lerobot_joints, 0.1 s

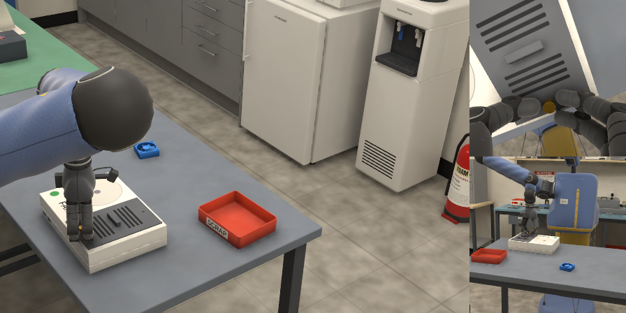R joints 127 43 -123 136 -68 14 -63, 546 -216 69, -1 0 -100, -49 -87 1, 19, tips 0 -21 158, 15 20 160, -15 20 160. Torso joints 629. Camera 14 -1387 1020, 55 66 -51, 79 -62 5
{"j1.pos": 127.0, "j2.pos": 43.3, "j3.pos": -122.9, "j4.pos": 135.5, "j5.pos": -67.9, "j6.pos": 14.4, "j7.pos": -63.3, "grip.pos": 12, "thumb_x.pos": 0.0, "thumb_y.pos": -21.3, "thumb_z.pos": 158.5, "index_x.pos": 15.2, "index_y.pos": 20.1, "index_z.pos": 160.1, "middle_x.pos": -15.2, "middle_y.pos": 19.9, "middle_z.pos": 160.1, "t1.pos": 628.6}

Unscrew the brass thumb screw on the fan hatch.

{"j1.pos": 126.9, "j2.pos": 43.8, "j3.pos": -122.5, "j4.pos": 135.8, "j5.pos": -68.0, "j6.pos": 14.1, "j7.pos": -39.4, "grip.pos": 12, "thumb_x.pos": 0.0, "thumb_y.pos": -21.1, "thumb_z.pos": 158.5, "index_x.pos": 15.2, "index_y.pos": 20.2, "index_z.pos": 160.0, "middle_x.pos": -15.2, "middle_y.pos": 19.8, "middle_z.pos": 160.1, "t1.pos": 628.2}
